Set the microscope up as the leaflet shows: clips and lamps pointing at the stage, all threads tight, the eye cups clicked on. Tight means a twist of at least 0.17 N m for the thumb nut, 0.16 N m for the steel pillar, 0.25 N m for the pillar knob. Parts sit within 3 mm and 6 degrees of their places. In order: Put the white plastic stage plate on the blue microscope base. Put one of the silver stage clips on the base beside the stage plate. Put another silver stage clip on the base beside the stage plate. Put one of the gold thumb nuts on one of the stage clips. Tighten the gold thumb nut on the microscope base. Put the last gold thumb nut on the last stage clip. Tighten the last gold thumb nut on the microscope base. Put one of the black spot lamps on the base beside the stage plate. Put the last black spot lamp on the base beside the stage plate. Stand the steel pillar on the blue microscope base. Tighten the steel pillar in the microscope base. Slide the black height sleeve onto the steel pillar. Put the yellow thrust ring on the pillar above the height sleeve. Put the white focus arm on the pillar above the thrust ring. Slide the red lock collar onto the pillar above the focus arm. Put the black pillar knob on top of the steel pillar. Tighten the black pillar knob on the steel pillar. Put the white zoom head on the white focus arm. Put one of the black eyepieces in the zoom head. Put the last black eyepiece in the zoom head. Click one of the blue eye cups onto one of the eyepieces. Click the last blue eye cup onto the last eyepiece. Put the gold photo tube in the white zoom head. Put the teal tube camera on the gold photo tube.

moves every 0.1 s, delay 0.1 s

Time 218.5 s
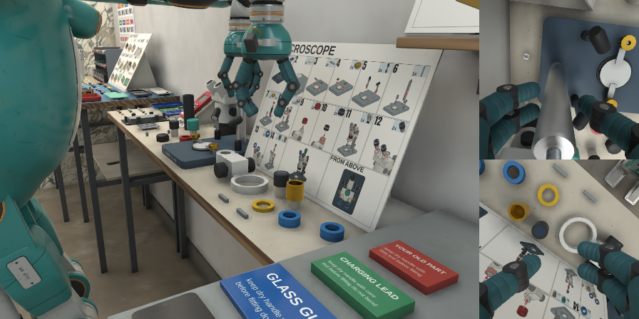C519 R512533427500600500406500534034t500474645i512525647m488525647e489483355 L500535505500600500422500437035t500527645i512474646m488474647e431471531

L501500499500443500500
L501500500500442500500
L501500500501443500500
L501500500501443500500
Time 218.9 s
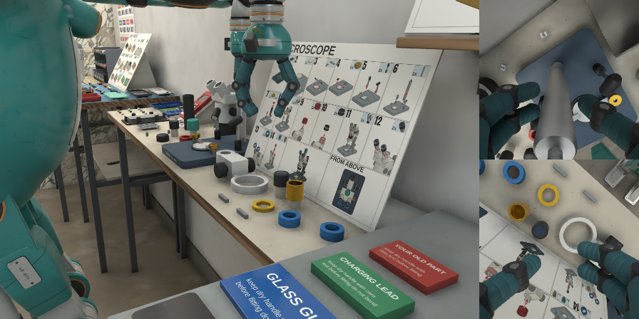C519 R512533427500600500406500534034t500474645i512525647m488525647e489483355 L501535505500600500498500400035t500527645i512474646m488474647e431472531

L501500500500443500500
L501500500500443500500
L501500501500443500500
L501500501500443500500
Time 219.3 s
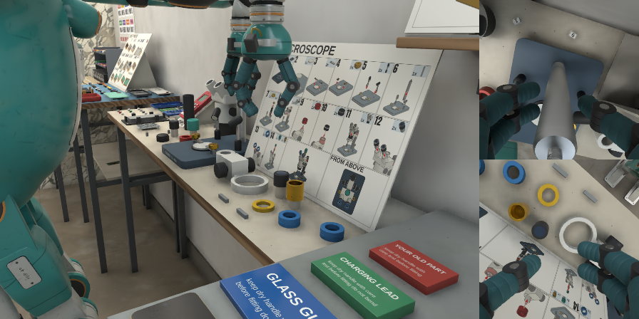C519 R512533427500600500406500534034t500474645i512525647m488525647e489483355 L501535504500600500575500434035t500527645i512474646m488474647e431472530

L500500501500442500500
L500500501501442500500
L500500502501443500500
L500500501500443500500
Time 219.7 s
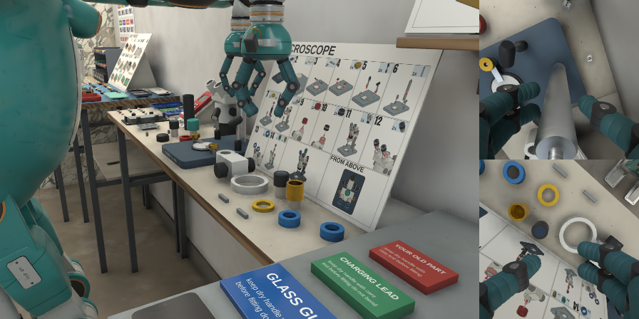C519 R512533427500600500406500534034t500474645i512525647m488525647e489483355 L501535505500600500599500516035t500527645i512474646m488474647e431472530

L499500501500443500500
L499500501500443500500
L499500501500443500500
L499500500500443500500
